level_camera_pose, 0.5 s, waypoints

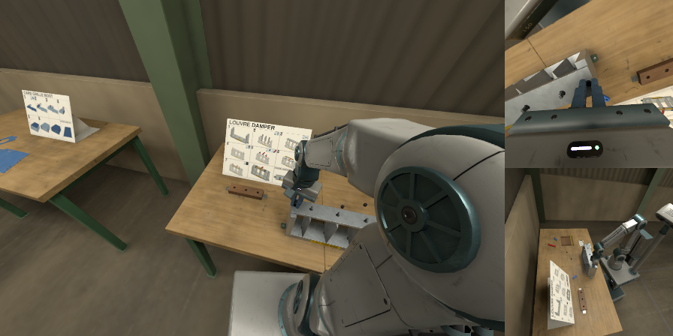R 153 502 341, 0 100 -1, -83 0 56, 9. Base. Camera 679, 0 69 72, 100 0 0
R538626335500600499417500556009 B500500500

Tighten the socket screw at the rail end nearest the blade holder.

R538626335499600500515500599000
